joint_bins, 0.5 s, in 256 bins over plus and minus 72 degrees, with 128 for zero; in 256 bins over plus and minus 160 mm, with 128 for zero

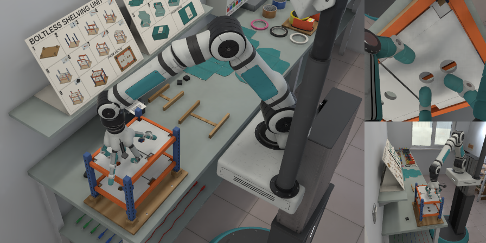R joints -40 29 99 -1 59 42, 455 333 262, -9 -9 -99, 100 -3 -9, 50, tips 0 -33 134, 113 -37 129, 20 27 134, -20 27 134, -113 -37 129. Torso joints 824. Base. Camera -273 1051 1417, 41 -59 -70, -82 -57 1

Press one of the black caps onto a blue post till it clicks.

142 116 142 123 123 152 72 128 129 126 127 128 129 127 126 127 129 127 127 128 128 129 128 128 128 128
